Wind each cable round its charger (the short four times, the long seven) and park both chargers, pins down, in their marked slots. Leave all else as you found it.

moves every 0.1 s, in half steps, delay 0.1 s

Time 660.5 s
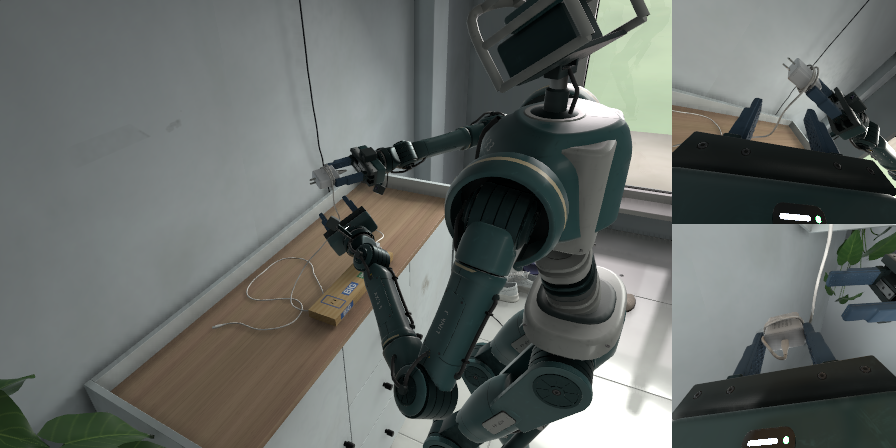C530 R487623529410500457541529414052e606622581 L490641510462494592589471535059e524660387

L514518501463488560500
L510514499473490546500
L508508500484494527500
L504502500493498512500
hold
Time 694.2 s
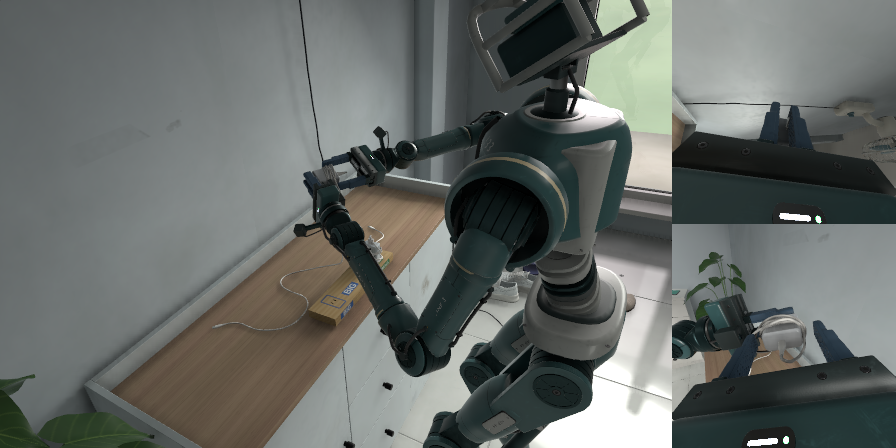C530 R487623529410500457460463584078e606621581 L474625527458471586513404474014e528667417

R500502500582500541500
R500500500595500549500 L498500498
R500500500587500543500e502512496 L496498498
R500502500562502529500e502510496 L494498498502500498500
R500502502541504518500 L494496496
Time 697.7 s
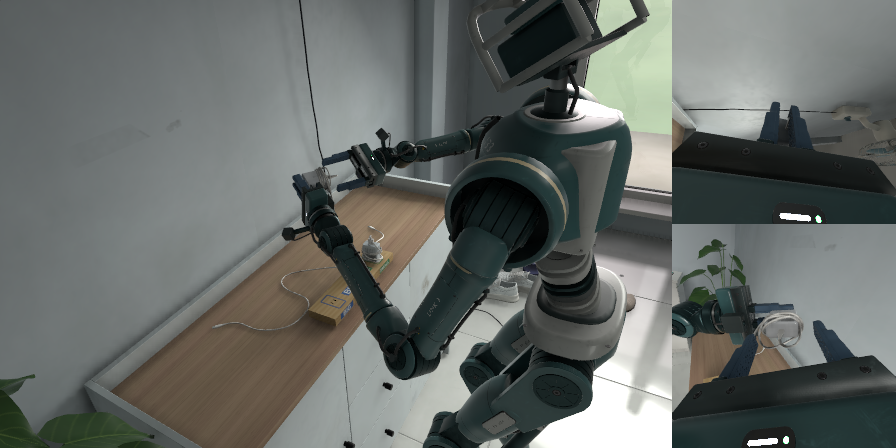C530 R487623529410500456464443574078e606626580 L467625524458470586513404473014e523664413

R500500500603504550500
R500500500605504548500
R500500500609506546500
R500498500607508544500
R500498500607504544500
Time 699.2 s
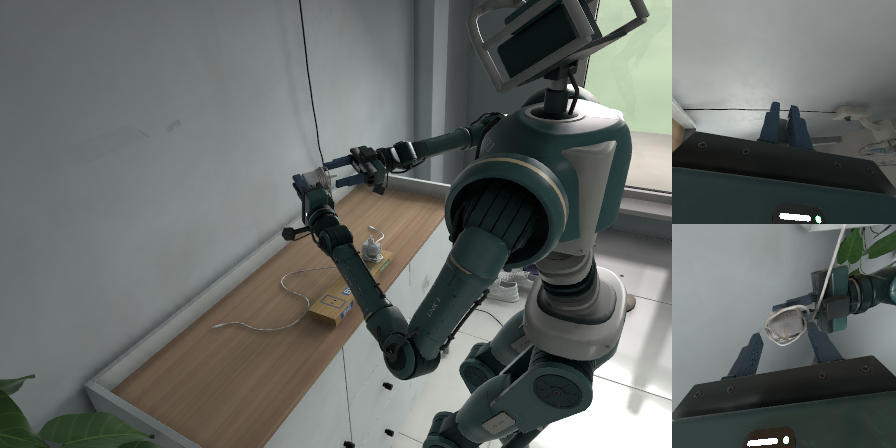C530 R487623529410500457541529414062e606622581 L467625524458471586513404473014e523665413

hold
hold
R500502500498500500492 L500500502
L502498504
R500502502500500500500 L504496506
L504496506
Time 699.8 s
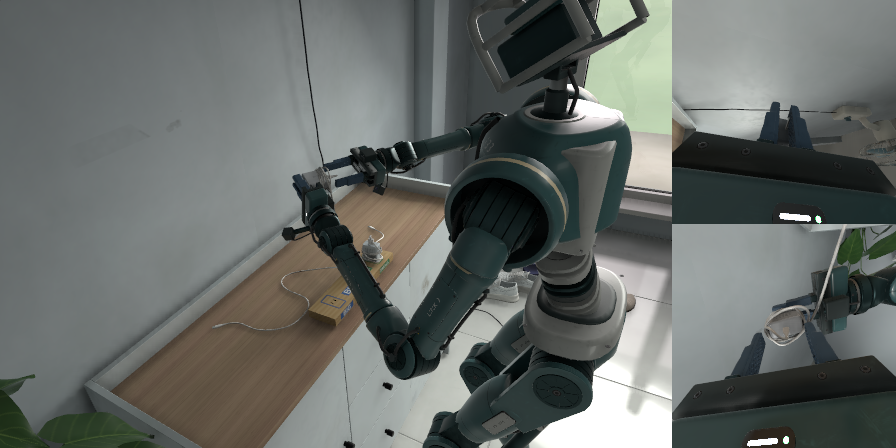C530 R487623529410500457541529414054e606623581 L467625524458471586513404473014e523665413

L506498506
L508498506
L510500503
L510500503
L510500505
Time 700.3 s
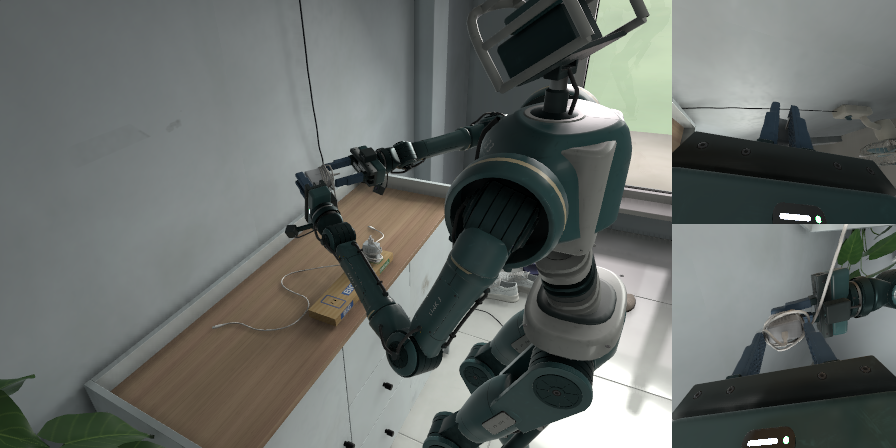C530 R487623529410500457541529414054e606622581 L469624526458471586513404473014e525666415

L510500505
L514500505
L516500507
L516500507
R500500500500500500500 L498500498500500500500
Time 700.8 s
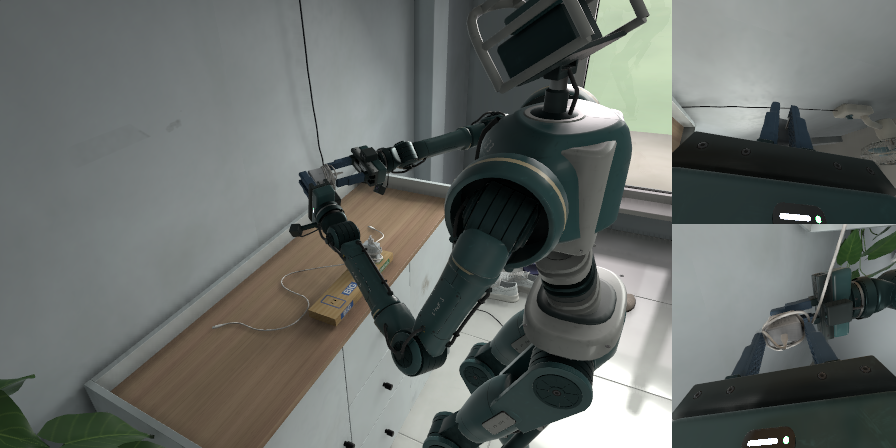C530 R487623529410500457541529414056e606622581 L471624527457471586513404474014e527666417

L496500498500502500500
hold
hold
L502500500
hold
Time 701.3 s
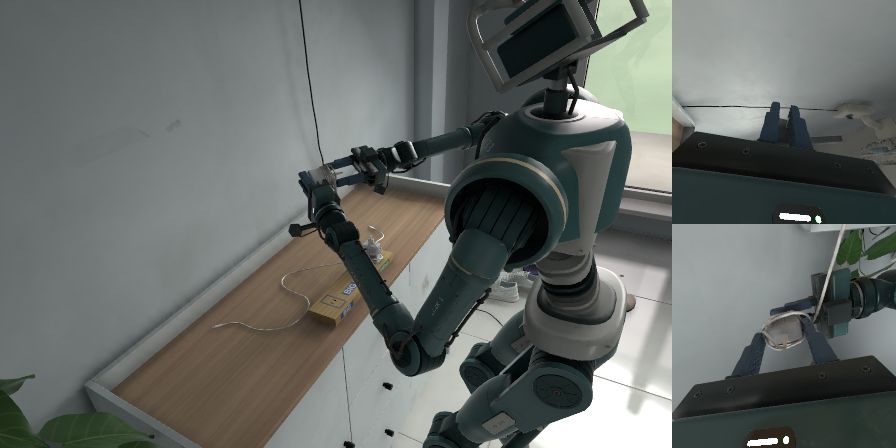C530 R487623529410500456542529414056e606622581 L471624527458470586513404473014e526666416

hold
hold
hold
L498500498
L494500494
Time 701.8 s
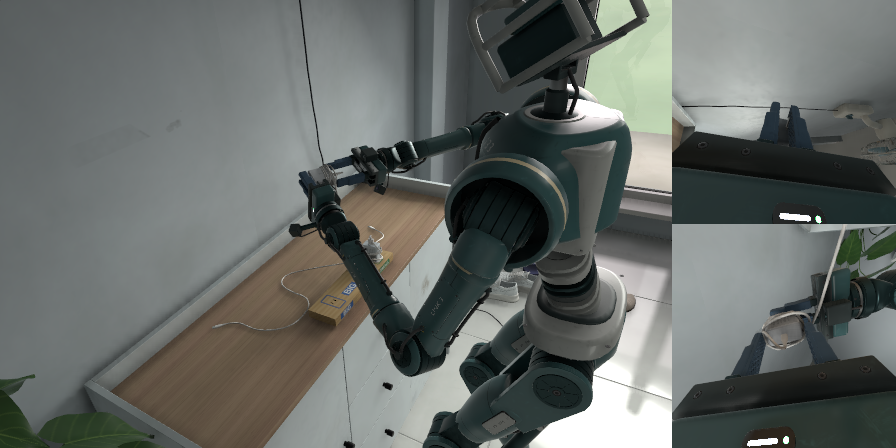C530 R487623529410500456542529414056e607622581 L471624527458471586513404474014e526666416

L494500492
hold
L504500500
hold
hold
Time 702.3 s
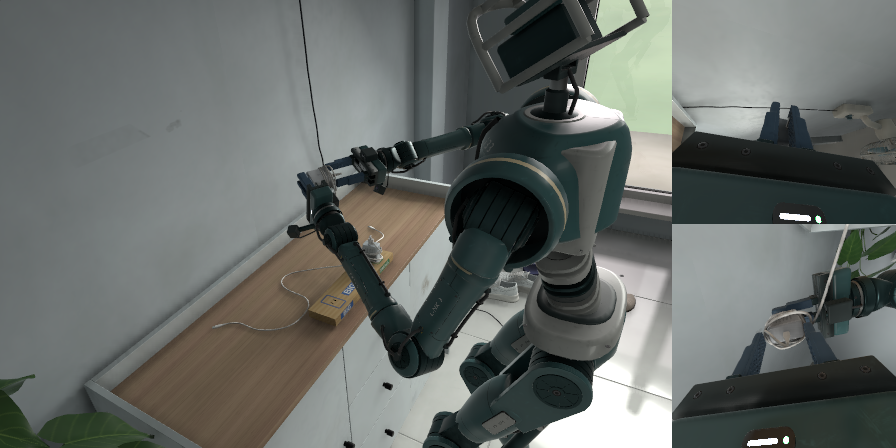C530 R487623529410500457541529414054e606622581 L470624526458471586513404474014e525666415

hold
R500500500 L500500500
hold
hold
hold
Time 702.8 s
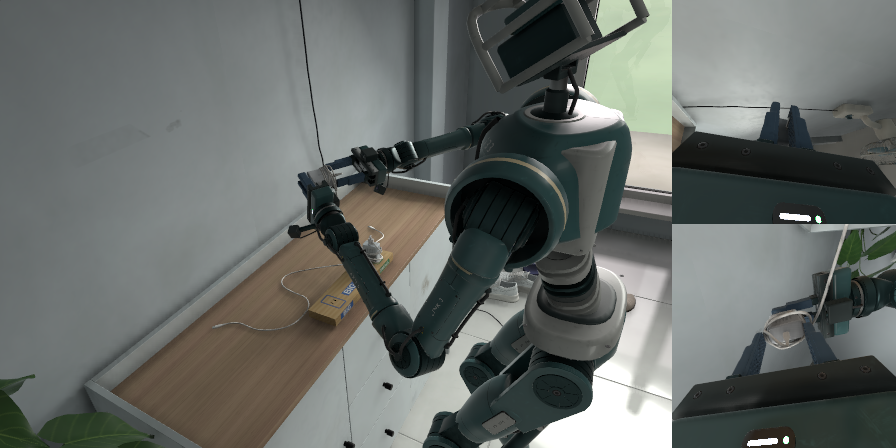C530 R487623529410500457541529414054e607622581 L470624526458471586513404474014e525666415

hold
hold
L504500502
L506500504
L510500505
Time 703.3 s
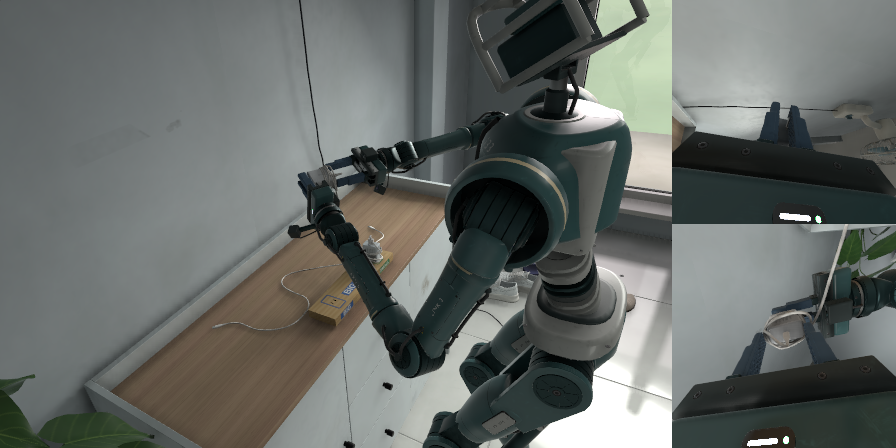C530 R487623529410500457541529414055e607622581 L470624526458471586513404474014e526666415

L512500505
L514498505
L512498505
L512500505
L512500505
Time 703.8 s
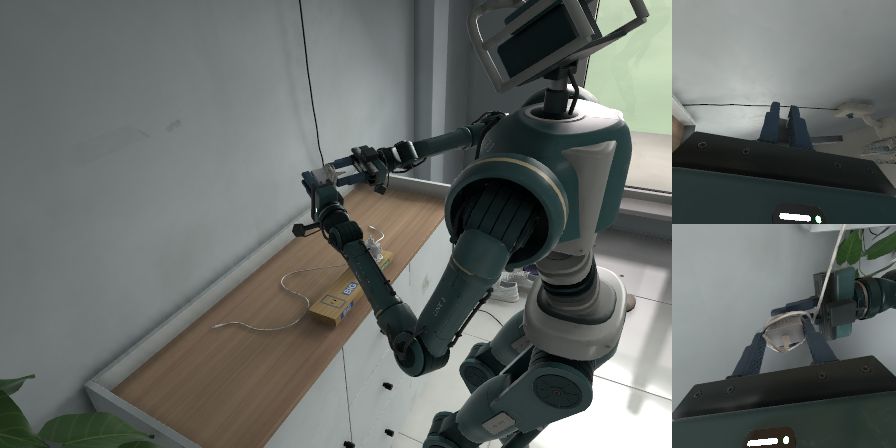C530 R487623529410500456542529414055e607622581 L473624527458471586513404474014e528667417

L510500505
hold
hold
hold
hold
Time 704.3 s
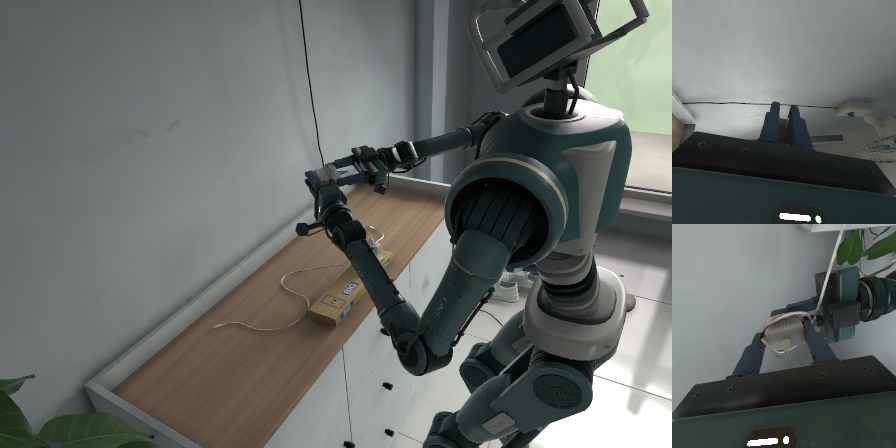C530 R487623530410500457541529414055e607622581 L475624528458471586513404474013e529667418

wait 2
L506498502
L508498504
L506500504
hold
L496500498
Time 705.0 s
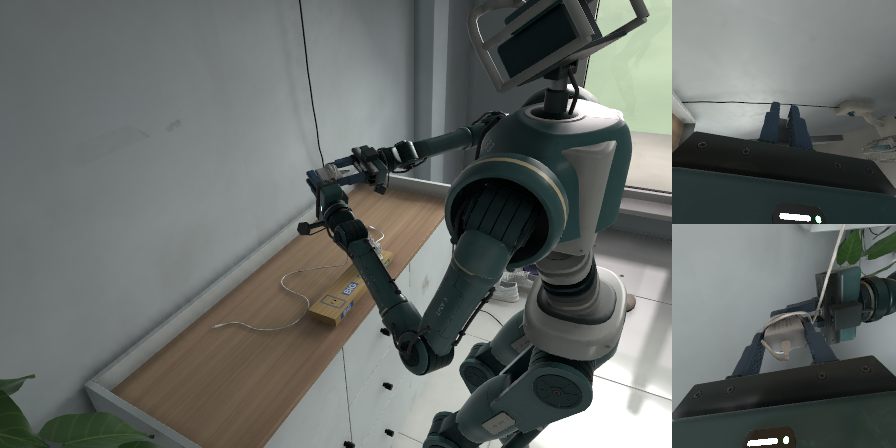C530 R488623530410500457541529414055e607622581 L476624529458471586513404473013e530668418

R498500498500500500490 L492498496
R500500500500500500490 L492498496
R500500500500500500490
hold
hold
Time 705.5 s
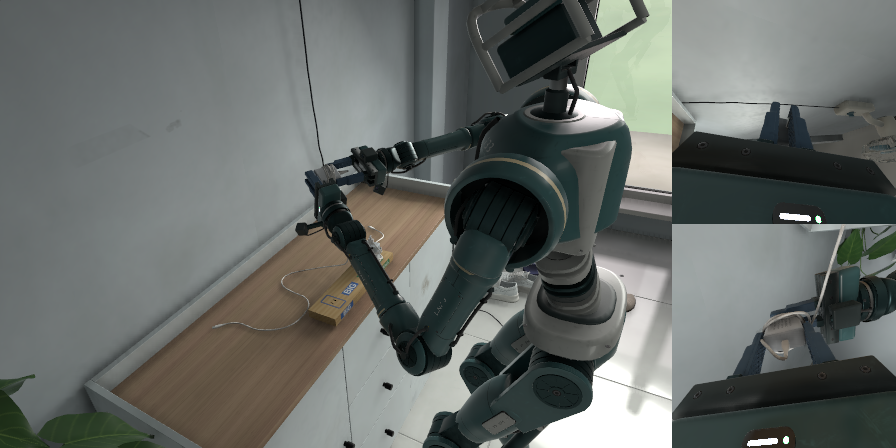C530 R487623529410499457541530414053e606623581 L475624528458471586513404474013e529667418

hold
R504502502 L498500498500500500513
L500502496500500500540
R504502502 L509508475500500500540
R502498502 L523518453500500502538
L538526428493498510500
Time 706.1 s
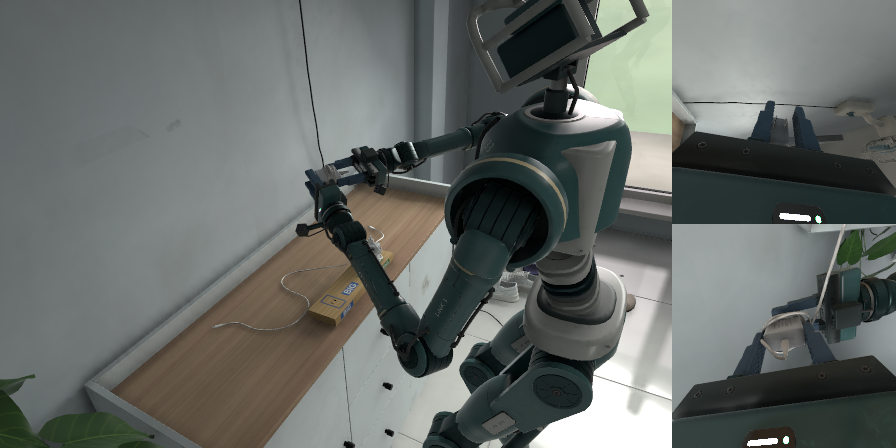C530 R487624530410500457541529414053e607622581 L475625526458471586513404474031e530668415

L546534421483494525500
L541534446467490552500
L531532476452486575500
R496498500 L524530495445484585500
R496498498 L522530499441484585500
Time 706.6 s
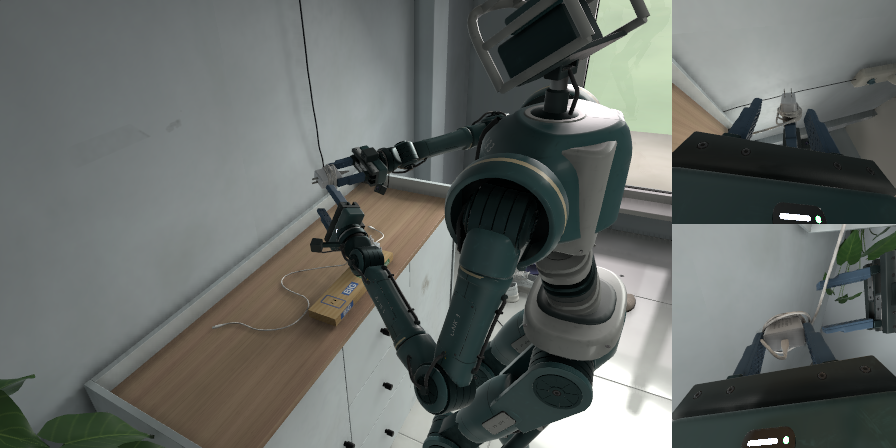C530 R488624530410500457541529414053e607622581 L485633511461477589547412497060e534667394

L518526499443484585500e460474470
L516528497445484583500e465476476
R500500500 L514526497450486575500e465478482
L512520497456488567500e467480488
L508516500467492550500
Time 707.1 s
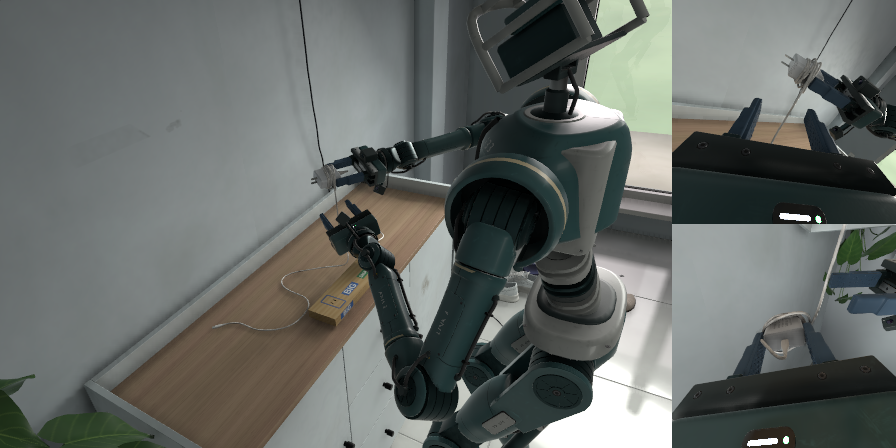C530 R487623529410500457541529414053e606622581 L490641510460494591590481538060e524660387

L506512500476494533500
L504506500487496517500
hold
hold
hold
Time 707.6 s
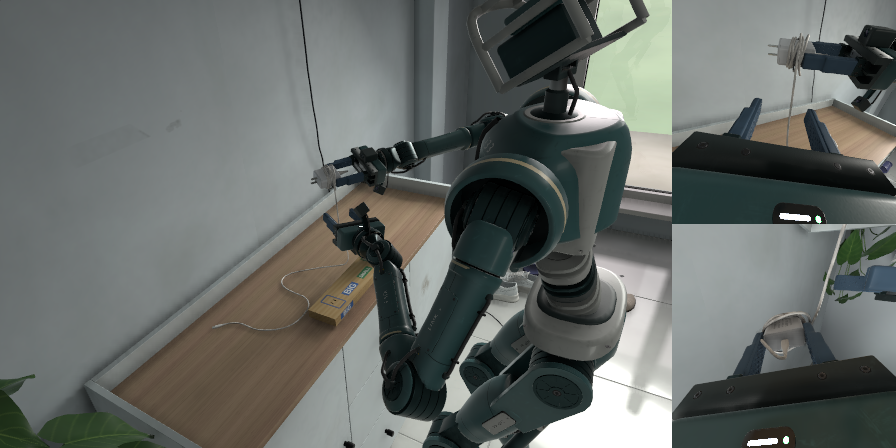C530 R487623529410500457541529414053e606622581 L491643509456500590589514543060e520658386

R498498500 L499500512493500518486
R496496498 L498500530484500537500
L489500557479500545500
L480500573478500543500
L474500576486500527500
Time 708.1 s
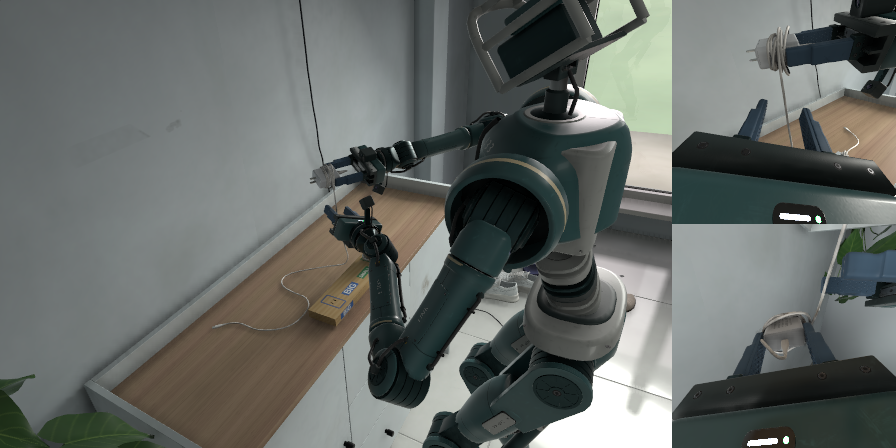C530 R486623529410500457541529414053e606622581 L489643520457500590580546539046e512656396

L472500568
L475500552
L482500535500500498462e498502536
L487500517e501502518
L490500501e498498500
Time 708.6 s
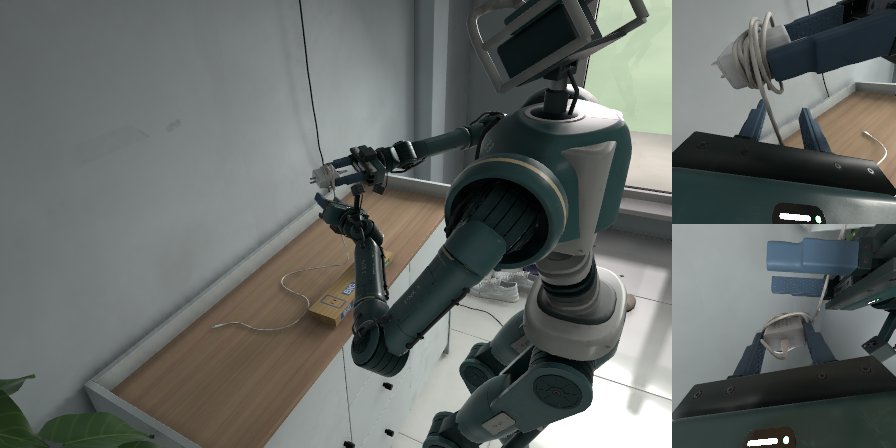C530 R487623529410500457541529414053e606622581 L483643532457500590578550537036e508655408

L488500493e496496492
R500500500496500498500 L490500495e498496494
R500500500473498487500 L496500498504500496500e500500498
R500500500446498475500 L502500502505500490500e504504502
R500500500422498460500 L504502508505500488500
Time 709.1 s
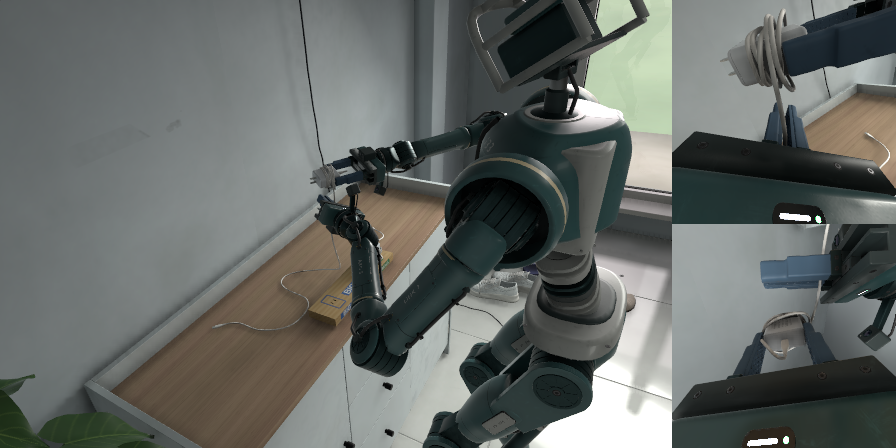C530 R487623529410500456544514411053e606622581 L481643532457500590579548538006e508655408

R500498500407498453500 L503498512505500488500
R500498500399500450500 L501500512504500492500
R500500500397500448500 L499500510
R500498500397500448500 L498500508
R500498500397500448500 L498500508498500504500
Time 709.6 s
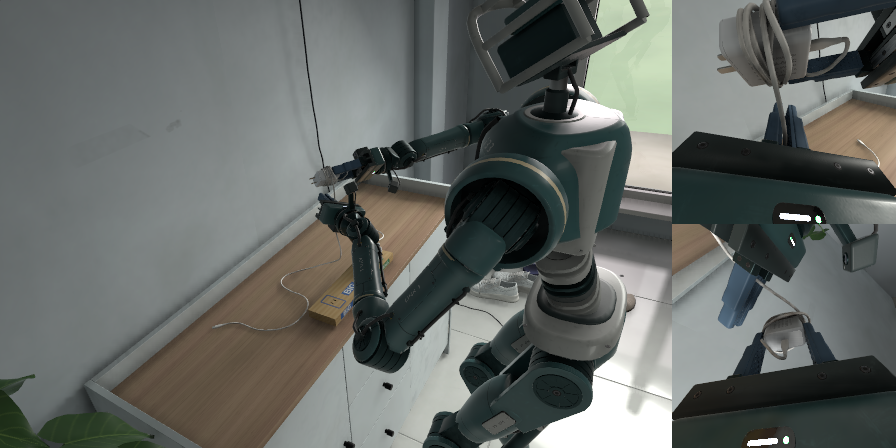C530 R486623529410500455525417450053e605619582 L481643535456500590582541540006e509656411

R502498498397500448500
R500498500395500448500e494474506 L500500502498500504500
R500498500397502450500 L500500500498500504500
R500500500401504452500e498492502 L498500500498500504500
R502500498418504459500e494480504 L500502500
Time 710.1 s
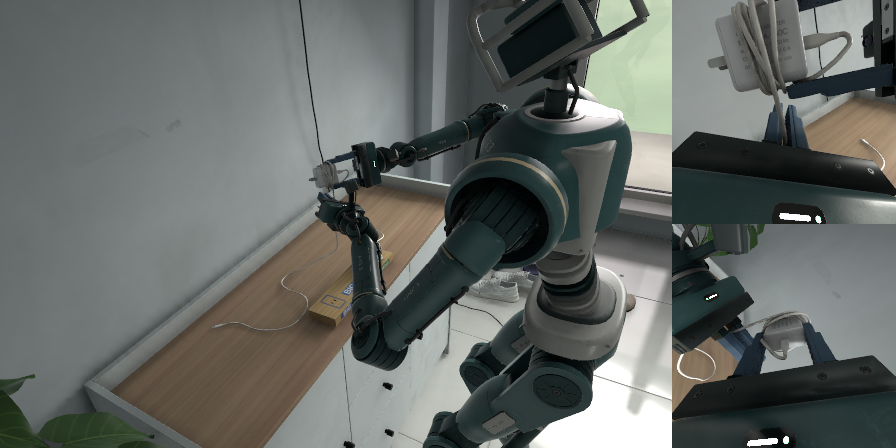C530 R487623529410500456483408534053e605616583 L481643535456500590581544539006e508655411

R500498502438506467500 L500500500500500502500
R500500502446508473500
R500500502444508471500 L500500500498500502500
R500500500424506464500
R498498500403504457500 L500500500500500502500
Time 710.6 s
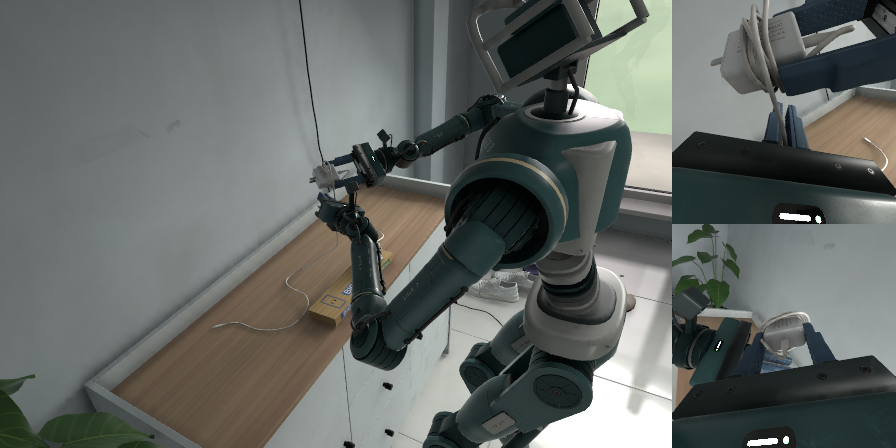C530 R487623529408502461463462585053e603610584 L481643535456500590580547538006e507655411

R500500498395500456500 L500500500500500502500
R500498498395496456500 L500500500498500502500
R500498500393494454500
R500498500395494454500 L500500500500500502500
R502500498395496454500 L500500500500500504500
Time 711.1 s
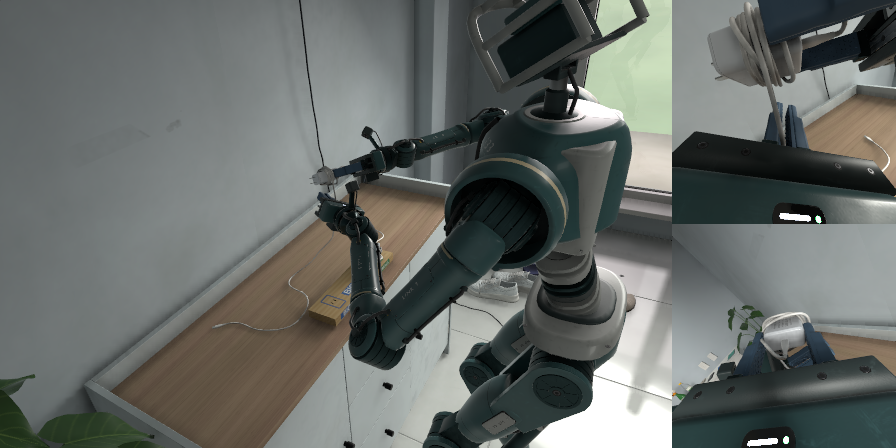C530 R486623529410501457465556575053e605619582 L481643535456500590579548538006e507654411

R500498500397500452500
R500498500399500448500
R500498500399500448500 L500500500498500502500
R500500500397500448500
R500500500397500450500
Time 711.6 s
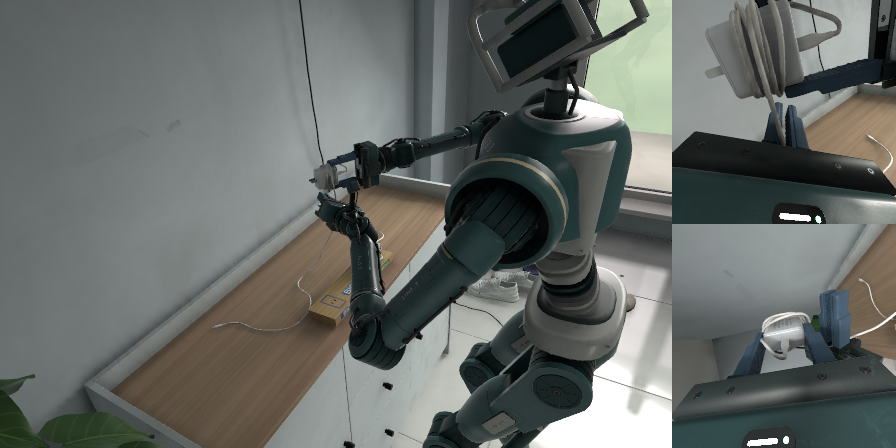C530 R487623529410500455505599490053e606621582 L481643535456500590578550538006e507654411

R500500500397500450500
R500498500399500450500
R500498500397500448500 L502500500500500502500
R500498500397500448500
R500500500399500450500
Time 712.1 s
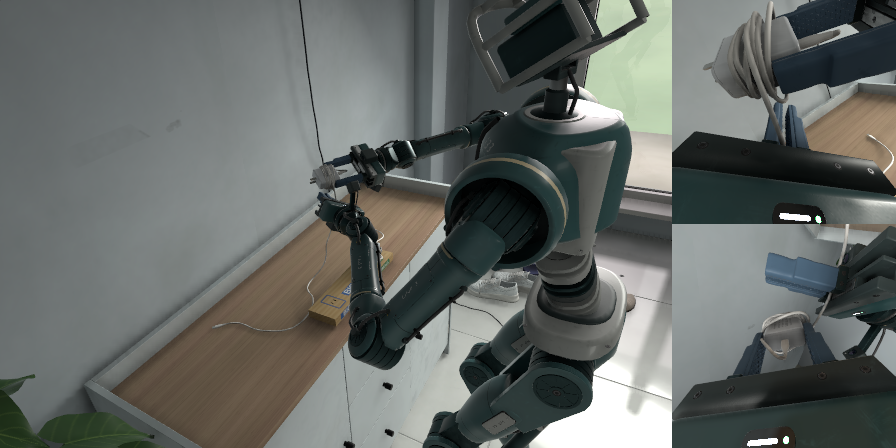C530 R487623529410500456541536416053e605621582 L481643535456500590578551537006e507654411

R500500500397500448500
R500498500397500448500
R500498500397500450500 L500500498500500502500
R500498498397500450500
R500500500397500448500
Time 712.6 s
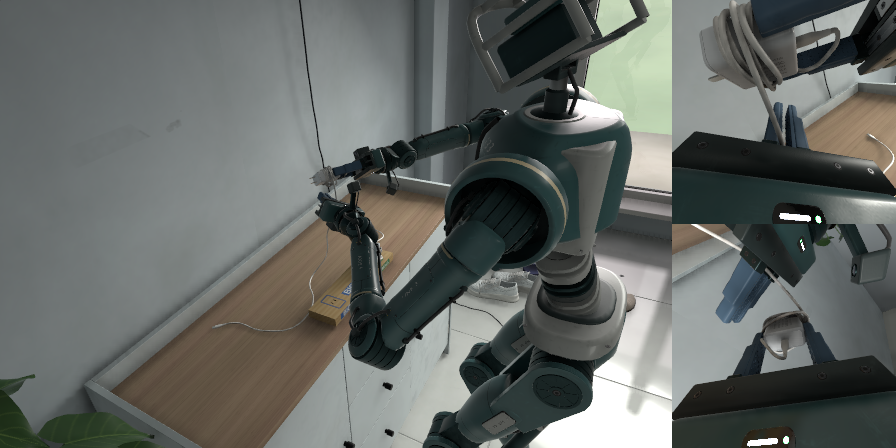C530 R487623529410500456533434433053e605620582 L481643535457500590577551537006e507654411

R502500500397500448500
R502500500397500448500
R500498498397500448500 L500500500498500500500
R498498500403500451500e490474505
R500500500418504459500e498490502
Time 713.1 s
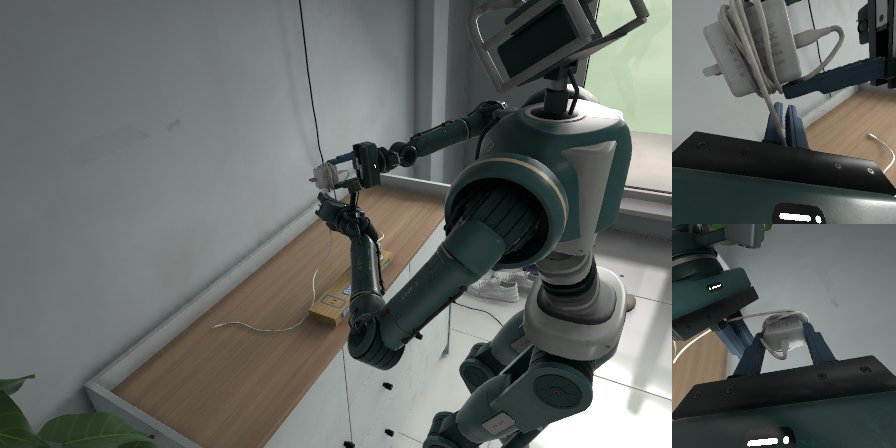C530 R487623529411500455489403521053e604614583 L481643535456500590577552537006e507654411

R500500500434508468500e496480504
R500500500442508469500
R500498502434506466500
R500500500414502459500
R500498500412500463500 L500500502500500502500
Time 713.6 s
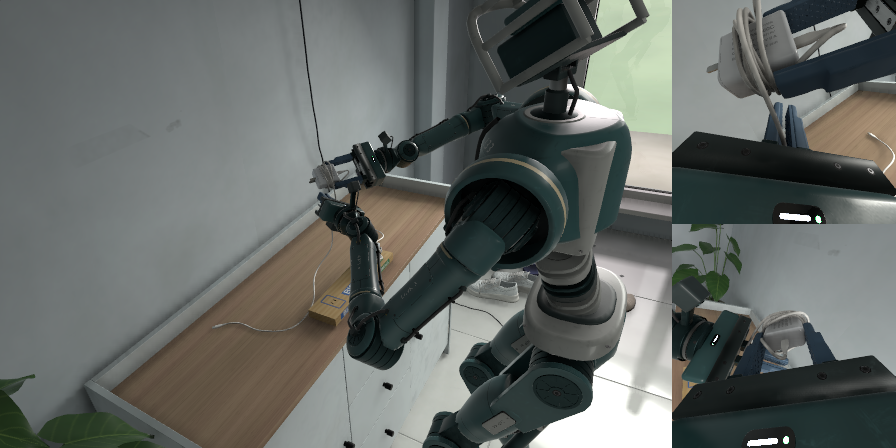C530 R487623529409502459465445576053e603610584 L481643535457501590577552537006e506654411

R500498500430496472500
R500498500457496482500 L500500500
R500498500482498493500
hold
hold
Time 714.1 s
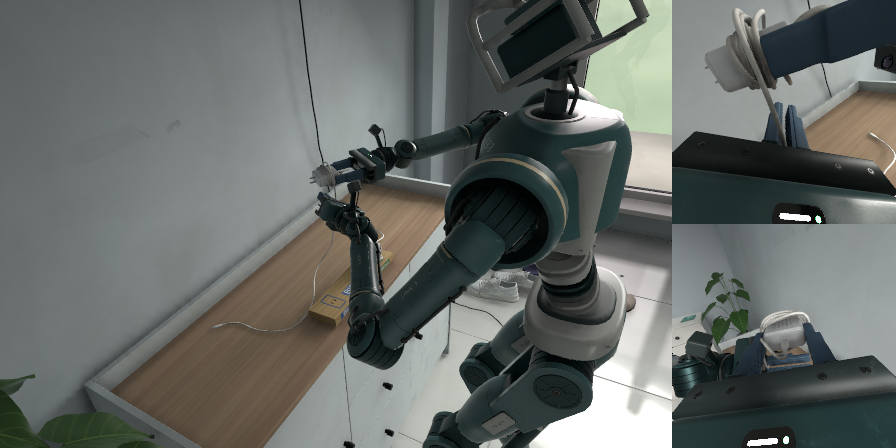C530 R487623529410501456456492590053e606621582 L481643535457500590577552537006e506654411

hold
L500500500500500500524
hold
hold
hold
hold
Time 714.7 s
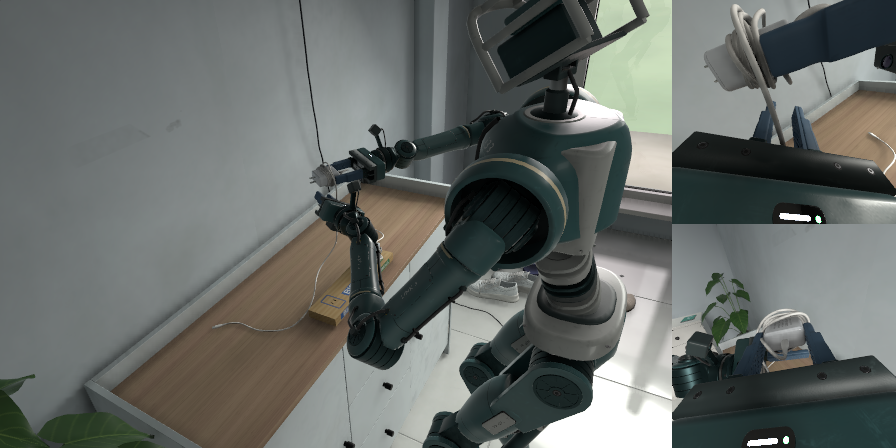C530 R486623529410500456457491590053e606621582 L481643535457500590577553537029e506654411

hold
L502500500e490490499
Le480480497
L516500467
L538502424
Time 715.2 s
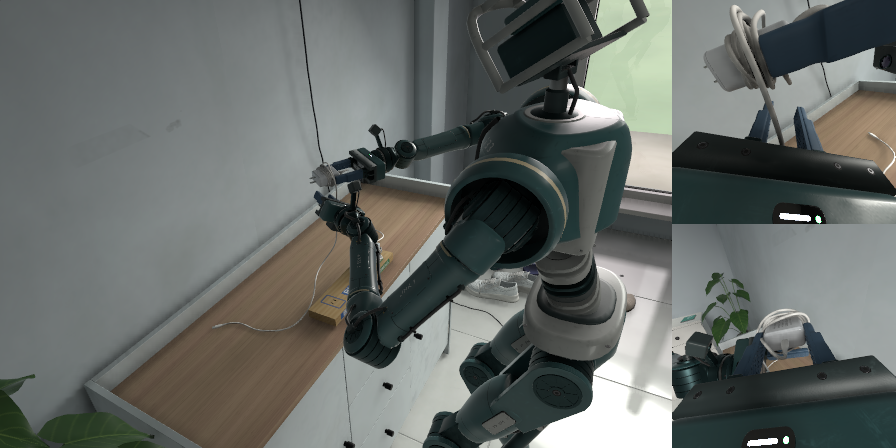C530 R487623529410500456457491590053e606621581 L481643535456500590577553537030e504652411

L552512401502500496500
L555526403502500492500
R496508498504496494500 L555552419503498482500
R492516498509492483500 L556576435505498474500
R488524499516486471500 L555592445504498470500
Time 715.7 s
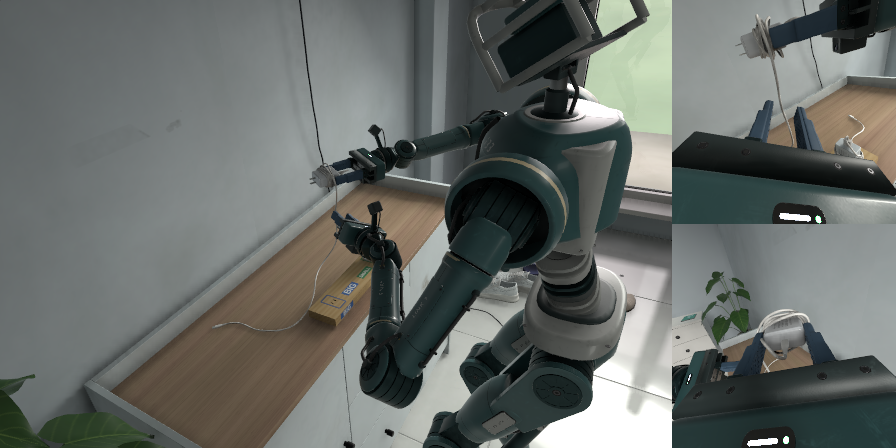C530 R486624529411502455455491589053e605620582 L494650513456503590580546538030e513654388

R486532501522482463500 L555598449504496468500e589524451
R484536501524482461500e454422501 L553598453506496466500
R484536503528482460500 L553600453506496466500
R486536503530482460500 L550594457504498470500
R488536501530484462500 L544582461502498472500
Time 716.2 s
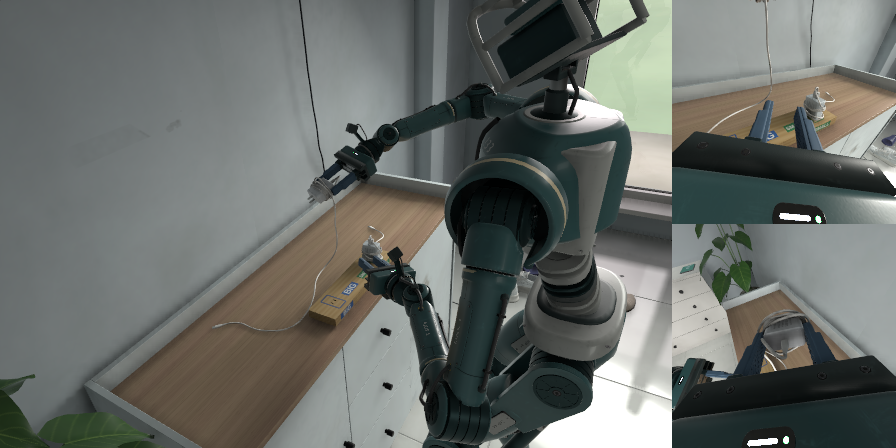C530 R482632529425539447439492579053e593600583 L509675498456512589589518542030e538660375

R496546492530484464500 L534564470503498478500e551496483
R507558484532486464500 L525546479501498484500e527496488
R518568473532488466500 L515526489501500490500
R526574466532488468500 L506510496
R530576458534488468500 L500500500500500500500
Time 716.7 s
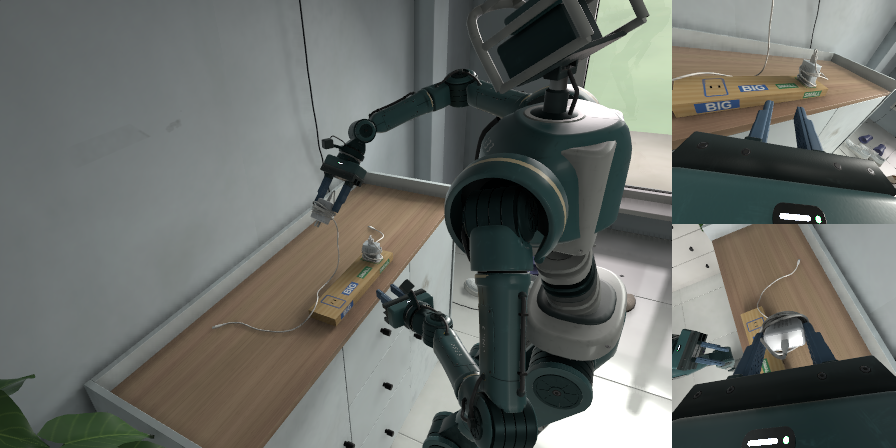C530 R483646525453575455426494567053e577588575 L518690491457517589590500544030e551660371

R525572454534488468500e428472438
R517564447534490468500 L500498500
R511558441534490470500
R502552436533492474500
R496548432529492478500
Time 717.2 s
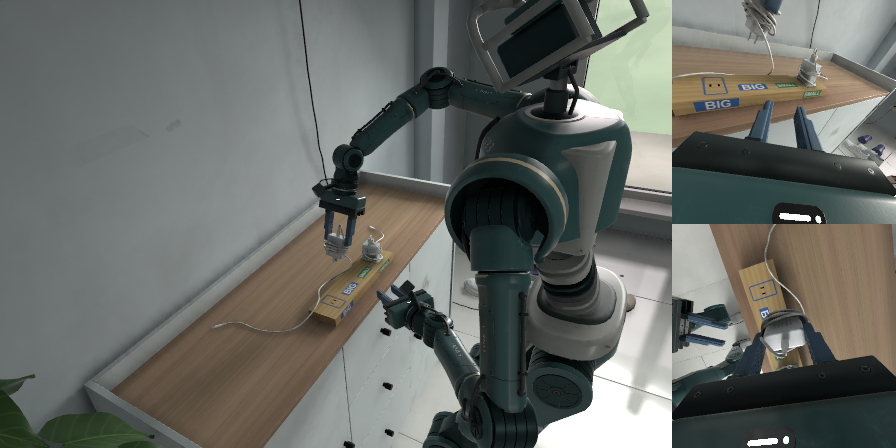C530 R488665512482596479418498558053e558583557 L518690491457517589590500544030e551660371

R490542430523494483500
R484536429519496485500
R483526439514496491500 L500500500
R485516453506498496500
R491508474
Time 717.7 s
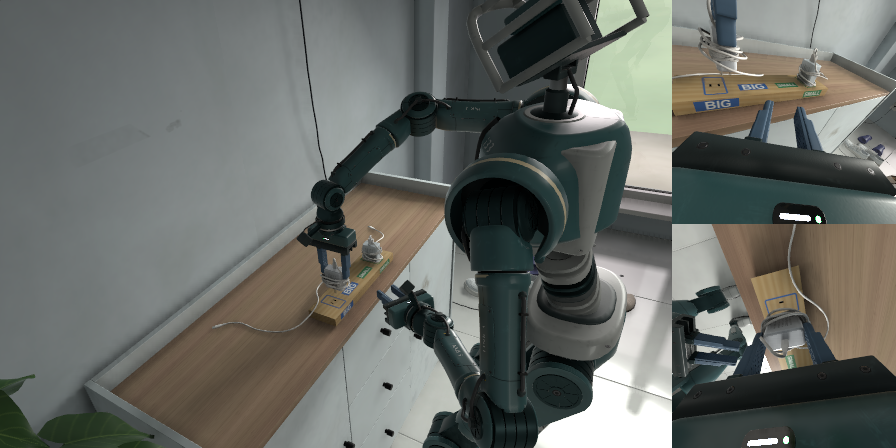C530 R485676493499600499415500553053e543591531 L518690491457517589590500544030e551660371

R495502490500500500500
hold
hold
hold
R498502500
R496506498
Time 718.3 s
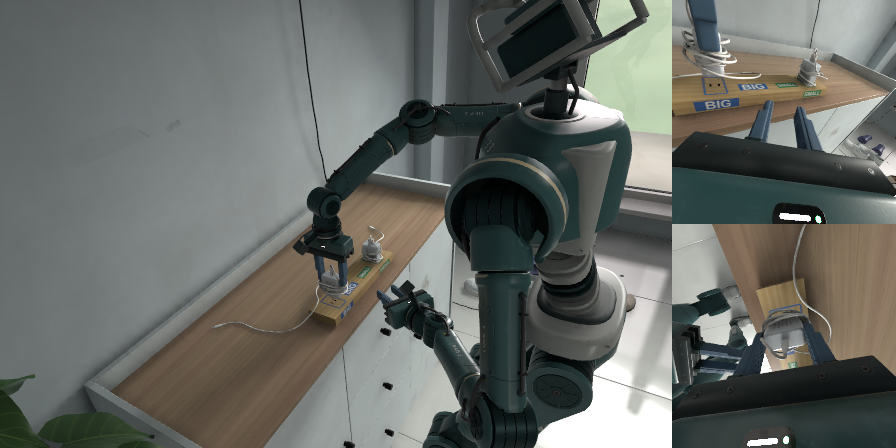C530 R484677490500600500415500553053e542593527 L518691491457517589590500544030e551660371

R494508498e500516496
R494506500e500520500
R498506502e502516506
R500508500
R500510498
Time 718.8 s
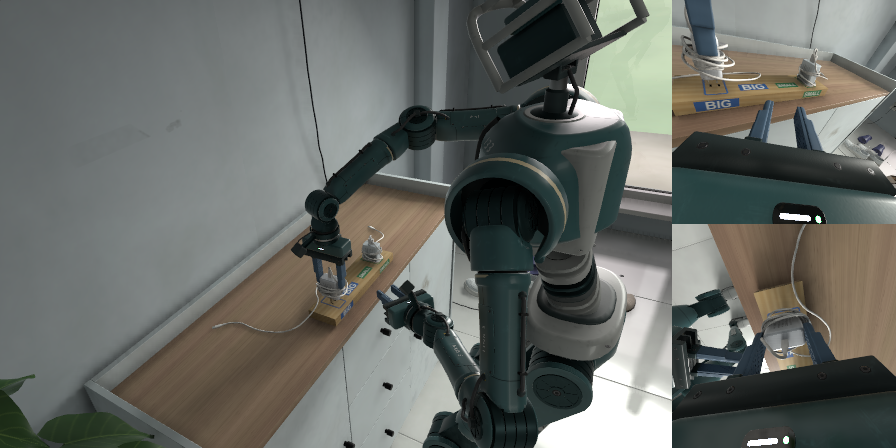C530 R483679490500600500415500553053e542597527 L518690491457517589590500544030e551660371

R500510498
R500510500
R500514500
R500500500
hold
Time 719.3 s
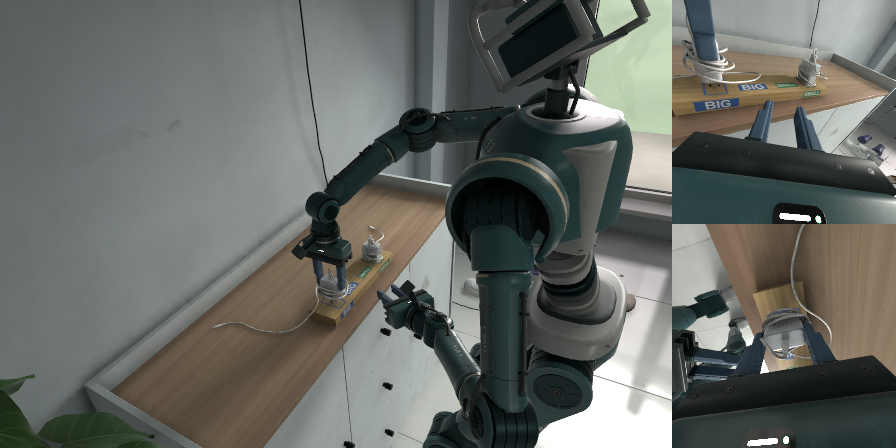C530 R483680490500600500415500553052e542598526 L518690491457517589590500544030e551660371

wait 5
R500502500
R500506500
R500508500
hold
hold
hold
hold
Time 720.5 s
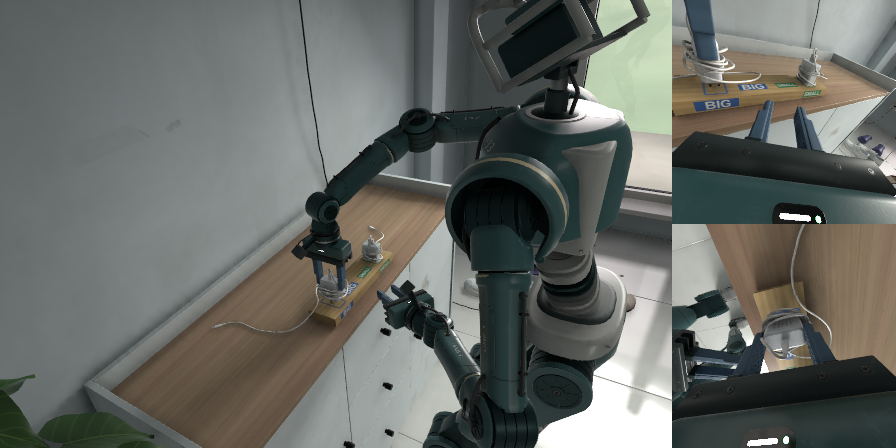C530 R483680490500600500415500553053e542598526 L518690491457517589590500544030e551660371

R502508498
R500506498
R498506500
R500508502
hold
hold
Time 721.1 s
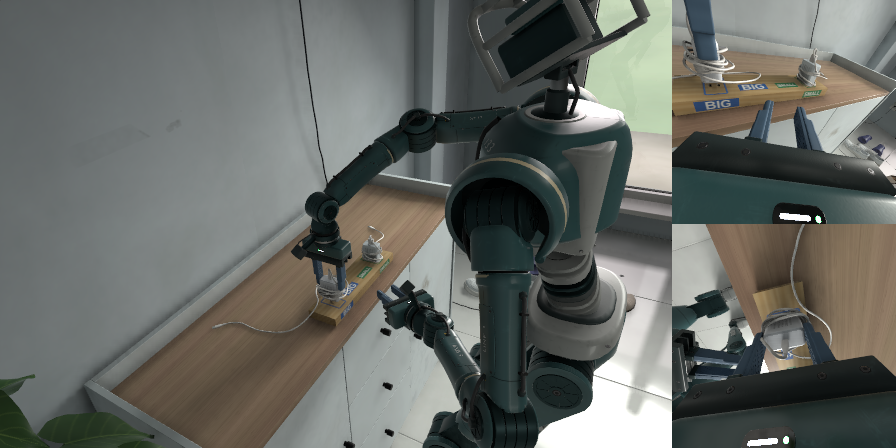C530 R483680490500600500415500553052e542598526 L518690491457517589590500544030e551660371

R502506502
R504506502
R504508500
hold
R504508498
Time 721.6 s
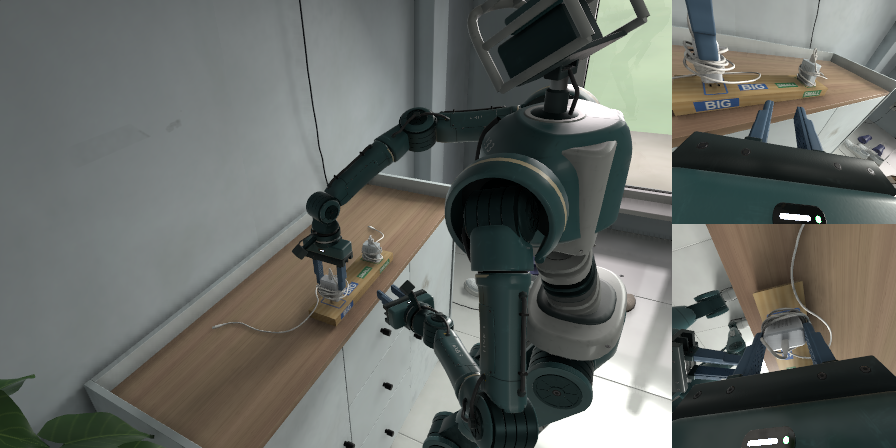C530 R483680490499600500415500553053e542598527 L518690491457517589590500544030e551660371

R504508496
hold
R502508496
R500508494
hold
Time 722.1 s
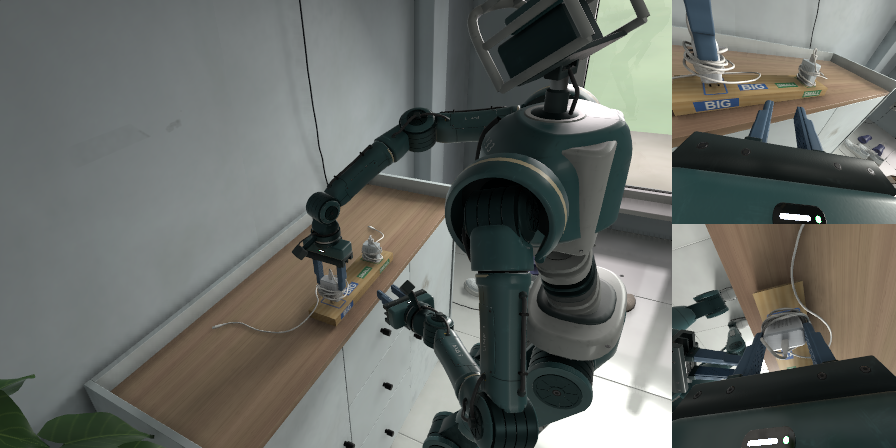C530 R483680490500600500415500553053e542598526 L518690491457517589590500544030e551660371

R498508496
hold
R498506502
R498508502
R498508504
